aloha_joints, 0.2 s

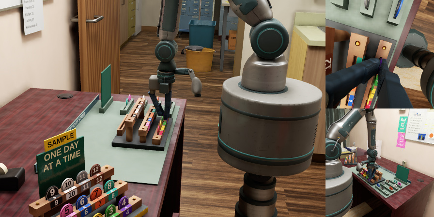R joints -8 36 138 2 6 -92, 374 51 57, -1 0 -100, -99 -16 1, 3. Torso joints 194. Base. Camera -34 1436 616, 27 -90 -35, -95 -30 3
[-0.146, 0.629, 2.414, 0.027, 0.101, -1.610, 0.03, 0.194, 0.000, 0.000, 0.000]

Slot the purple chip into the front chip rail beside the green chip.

[-0.145, 0.632, 2.415, 0.025, 0.100, -1.608, 0.20, 0.194, 0.000, 0.000, 0.000]
